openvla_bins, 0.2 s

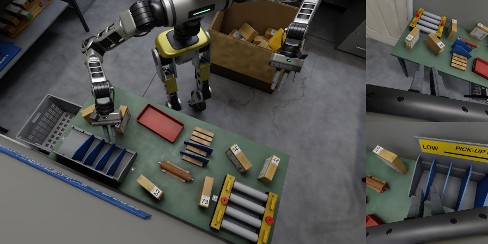R -294 72 864, 5 92 40, -99 9 -8, 14. L 373 -138 839, -21 92 34, -97 -25 7, 14. Base. Camera 987, 4 -39 -92

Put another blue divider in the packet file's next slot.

167 129 129 128 118 104 33 128 128 128 128 128 128 33 128 128 128
